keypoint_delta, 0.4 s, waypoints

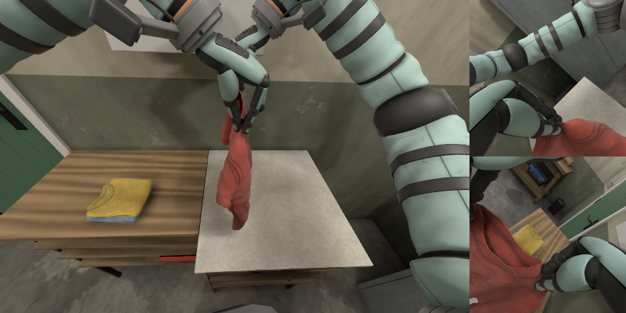R 9 127 336, 3 100 0, -100 3 -5, 0, tips 11 36 105, 19 44 106, 4 44 106. L 16 128 210, 3 100 0, -100 3 -5, 0, tips 13 -35 106, 19 -44 106, 2 -40 105. Base. Head -12 33. Camera 510, 2 68 73, 100 -4 0

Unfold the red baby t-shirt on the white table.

R499500500501500500501500500t504527488i497484492m500491495 L500500499495500502504500502t503473488i496518492m502507497 B500500500
